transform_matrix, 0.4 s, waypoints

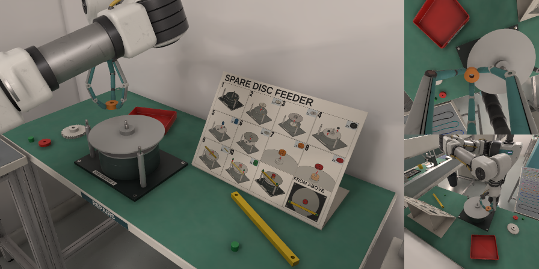R 506 32 172, -1 0 -100, -76 -65 1, 32, tips 0 -22 199, 20 11 199, -19 11 199. Base. Camera -64 -774 627, 67 54 -51, 62 -78 0
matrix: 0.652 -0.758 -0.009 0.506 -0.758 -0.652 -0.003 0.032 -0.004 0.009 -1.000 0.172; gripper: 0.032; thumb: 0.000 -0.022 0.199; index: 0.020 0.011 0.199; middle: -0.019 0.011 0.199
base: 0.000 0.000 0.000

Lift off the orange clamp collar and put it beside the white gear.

matrix: 0.204 -0.979 -0.002 0.540 -0.979 -0.204 -0.001 0.155 0.000 0.002 -1.000 0.096; gripper: 0.017; thumb: 0.000 -0.015 0.197; index: 0.012 0.006 0.196; middle: -0.010 0.006 0.196
